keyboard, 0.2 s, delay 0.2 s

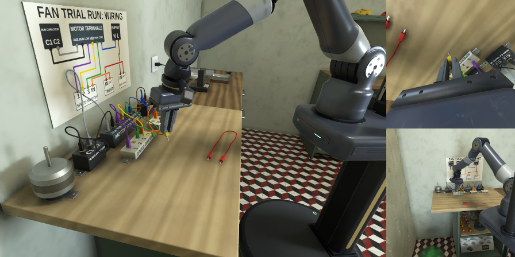R -59 282 562, -15 99 7, -75 -7 -66, 10. Base. Camera 388, 3 44 90, 100 -6 0

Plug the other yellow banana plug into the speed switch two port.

> a24 r2 w13 i7 q7 j8 x10
